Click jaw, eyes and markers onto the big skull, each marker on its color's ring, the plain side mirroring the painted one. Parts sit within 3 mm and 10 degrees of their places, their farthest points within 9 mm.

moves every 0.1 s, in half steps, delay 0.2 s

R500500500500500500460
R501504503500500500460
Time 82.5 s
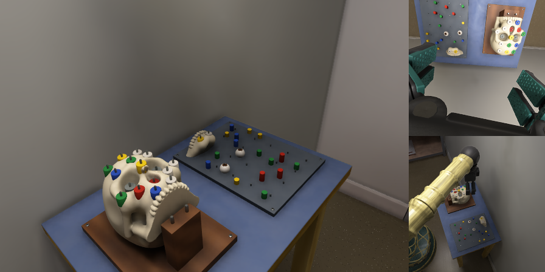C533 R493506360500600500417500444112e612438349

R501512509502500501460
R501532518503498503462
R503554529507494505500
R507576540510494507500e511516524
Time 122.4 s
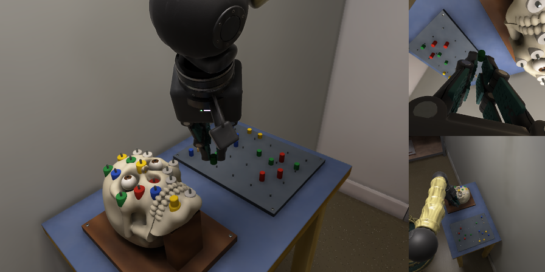C533 R502559341504591542400501508010e595453364

R407480453501496503500e420504463
R420498459502496501500e427510468
R436512466500494500500e437514475
R460520481499496502500e460512487
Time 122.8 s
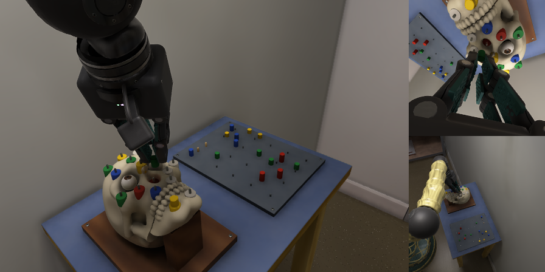C533 R482552331503591542400501506010e578452356

R483522493e479510498
R496516498
hold
hold
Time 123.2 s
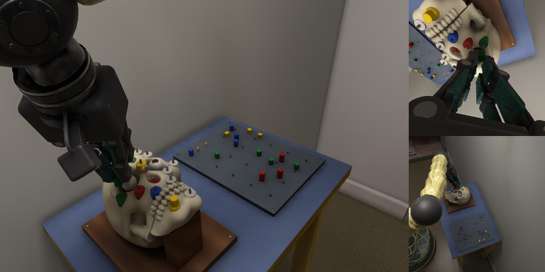C533 R472556326502591542400500503010e568455352

hold
R502504501
R500508500
R498510499
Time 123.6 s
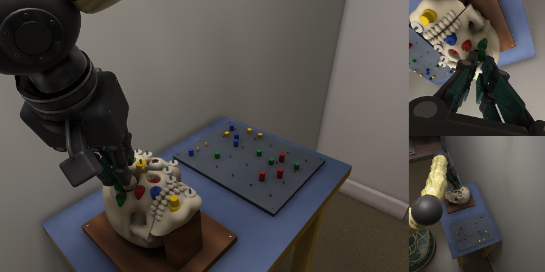C533 R472557326501591542400500503010e567455352

R500512500
R500514500
R502516501
R500520500
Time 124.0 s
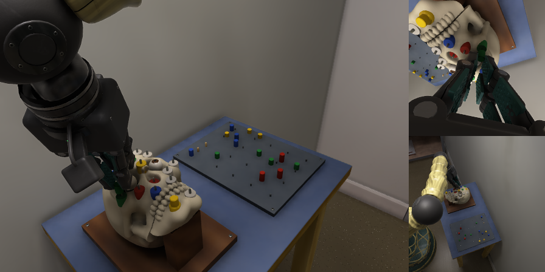C533 R472559326501591542400500503010e567456352

R499520502
hold
hold
R500510500e498506506
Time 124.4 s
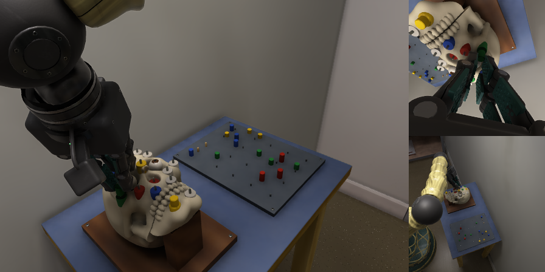C533 R472559326501591542400500503010e566455352

R500502500e500504504
R500500500
R500500500500500500510
R500500500500500500507
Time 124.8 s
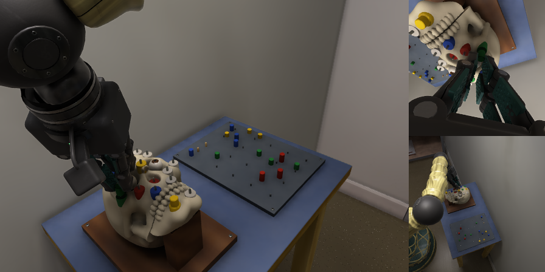C533 R472559326501591542400500503010e566456353

hold
hold
R500498500
R500492500
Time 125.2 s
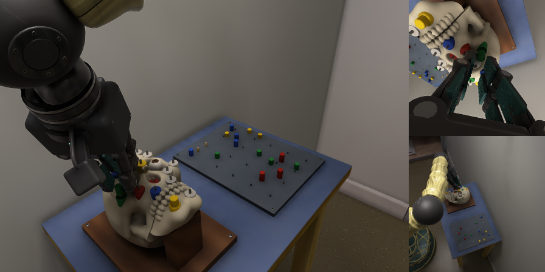C533 R472559326501591542400500503017e566456353

R500484500
R501482498
R500484500
R500490500
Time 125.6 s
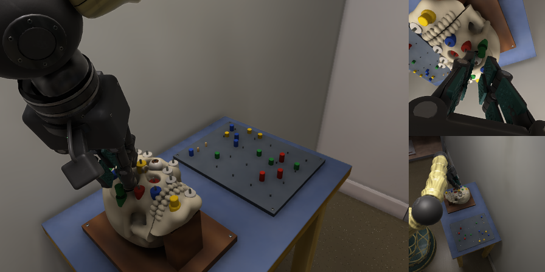C533 R472557326501591542400500503017e567455352

R500496500497502501500
R500502500489508500500
R501504503482512501483e508524536
R501504503477516503500
